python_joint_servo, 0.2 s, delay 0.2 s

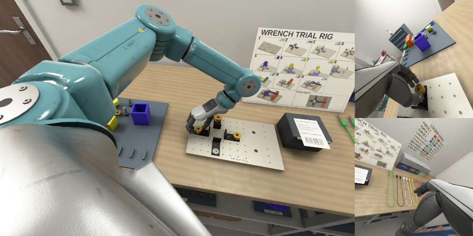R joints 145 50 -124 100 94 -65 46, 537 -280 344, 0 1 -100, 100 0 0, 96, tips 15 -12 123, 21 106 124, 4 106 125. L joints 97 36 -117 88 110 -100 -155, 393 278 46, -5 2 -100, 92 -40 -5, 27, tips 15 -26 124, 24 -67 125, 6 -67 125. Torso joints 345. Base. Head 50 50. Camera 105 59 517, 42 49 -76, 76 -65 0
right.servo_j([2.524, 0.879, -2.158, 1.738, 1.640, -1.127, 0.810])
right.gripper.move(0.096)
right.move_thumb(0.015, -0.012, 0.123)
right.move_index(0.021, 0.106, 0.124)
right.move_middle(0.004, 0.106, 0.125)
left.servo_j([1.687, 0.632, -2.037, 1.541, 1.917, -1.741, -2.700])
left.gripper.move(0.027)
left.move_thumb(0.015, -0.026, 0.124)
left.move_index(0.024, -0.067, 0.125)
left.move_middle(0.006, -0.067, 0.125)
torso.move(0.345)
base.move(0.000, 0.000, 0.000)
head.move(0.868, 0.867)

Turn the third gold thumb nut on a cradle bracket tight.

left.servo_j([1.651, 0.814, -1.975, 1.452, 2.212, -1.543, -2.200])
left.gripper.move(0.031)
left.move_thumb(0.015, -0.024, 0.124)
left.move_index(0.024, -0.069, 0.125)
left.move_middle(0.006, -0.070, 0.125)
head.move(0.866, 0.866)
